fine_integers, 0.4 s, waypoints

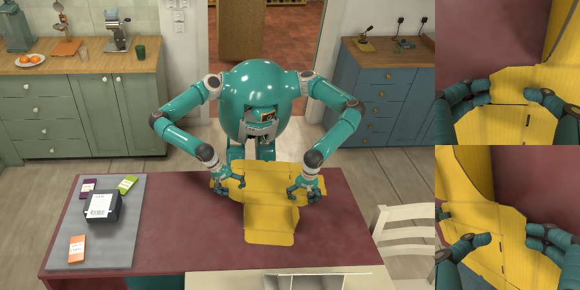R 532 -155 31, 8 52 -85, -11 -84 -52, 47, tips 0 -31 130, 12 33 131, -12 33 131. L 571 125 1, 0 -3 -100, -13 -99 3, 45, tips 0 31 129, 12 -31 131, -12 -31 131. Base. Camera 1515 -277 1113, -76 4 -64, 5 100 0
53194,-15477,3086,-25859,1785,-669,4674,0,-3120,12993,1152,3260,13148,-1151,3270,13127,57137,12488,84,31019,-2043,64,4487,0,3098,12905,1152,-3099,13070,-1151,-3100,13057,0,0,0

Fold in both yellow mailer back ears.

53546,-12665,6490,-25609,1726,-723,4041,0,-3136,12920,1151,2563,13026,-1151,2570,13027,57052,12370,-377,30985,-2082,-7,4612,0,3339,13054,1151,-2929,13062,-1151,-2940,13060,-3,5,1
